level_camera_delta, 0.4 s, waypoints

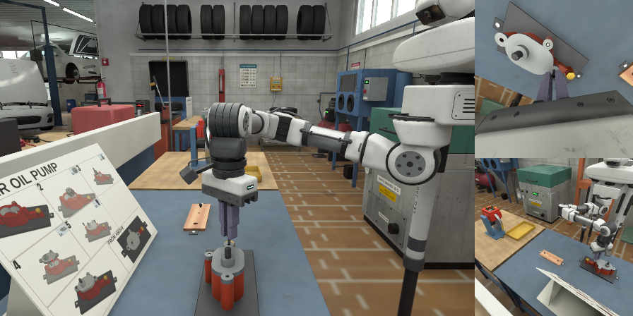R -16 282 562, 0 100 0, -72 0 69, 8. Base. Camera 383, 0 23 97, 100 0 0

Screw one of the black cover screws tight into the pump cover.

R500508500500501500498 B500500500
